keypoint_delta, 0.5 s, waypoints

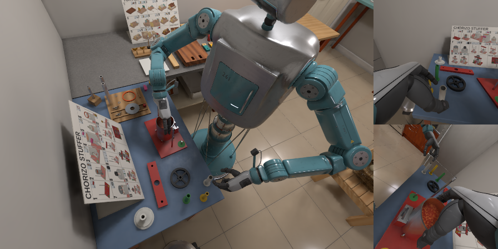R -32 717 483, 0 100 -1, 24 -1 -97, 96, tips 15 -12 123, 22 106 124, 4 105 126. L 211 728 225, -52 73 43, 64 0 77, 33, tips 16 -12 124, 15 -76 126, 6 -43 74. Base. Camera 840, 8 83 55, 99 -10 0

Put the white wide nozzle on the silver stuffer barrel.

R500500500500500500500501500t500499500i500500500m500500500 L520538481468468508483468524t499491499i500503499m501500500 B500500500
